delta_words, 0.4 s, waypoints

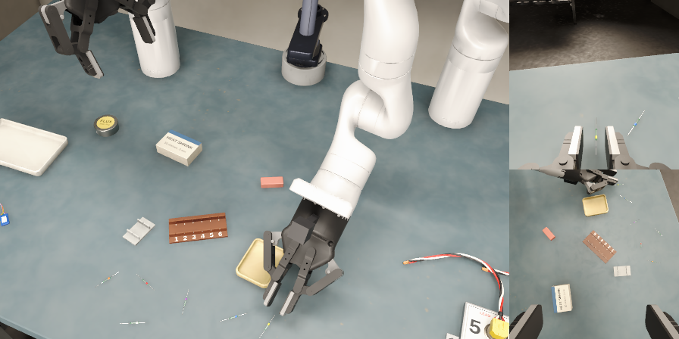R -181 384 537, 27 95 -18, -63 3 -78, 85. L 35 657 319, -46 54 -71, -84 -1 54, 20. Camera 704, -1 76 65, 100 1 0

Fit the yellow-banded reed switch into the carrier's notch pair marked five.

R right 0 L left 13 down 23 near 15 tipaway 0
